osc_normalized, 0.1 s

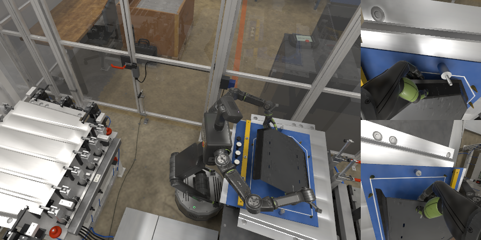R 492 -407 367, 48 61 -64, -63 -27 -73, 0, tips 12 35 125, 21 48 124, 3 51 124, -12 55 120, -27 62 109. L 553 204 233, 47 -80 -37, 27 -27 93, 26, tips 16 -24 124, 20 -66 126, 3 -65 125, -13 -63 122, -28 -65 109. Base. Camera -284 -1000 1865, 3 62 -78, 100 -1 3

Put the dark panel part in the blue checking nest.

[0.000, 0.000, 0.000, 0.000, 0.000, 0.000, 1.00, 0.006, 0.000, 0.000, 0.000, 0.000, 0.000, 0.000, 0.000, 0.000, 0.000, 0.000, 0.000, 0.000, 0.000, 0.000, -0.029, 0.052, 0.011, 0.000, 0.000, 0.000, 0.36, 0.000, 0.000, 0.000, 0.000, 0.000, 0.000, 0.000, 0.000, 0.000, 0.000, 0.000, 0.000, 0.000, 0.000, 0.000, 0.000, 0.000, 0.000]
